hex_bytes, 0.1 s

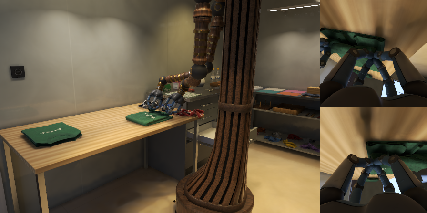R -77 461 1946, -38 84 -39, 10 -38 -92, 6, tips 0 -13 174, 14 0 173, 0 12 173, -9 -3 171. L 70 462 1805, -53 84 -11, 85 53 -2, 6, tips 0 14 174, 13 1 173, -2 -11 172, -10 0 171. Base. Camera 1319, 0 22 98, 100 0 0

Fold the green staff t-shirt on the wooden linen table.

800800800800800800FFF800800800800800800800800800800800800800800800800800800FFF800800800800800800800800800800800800800800800
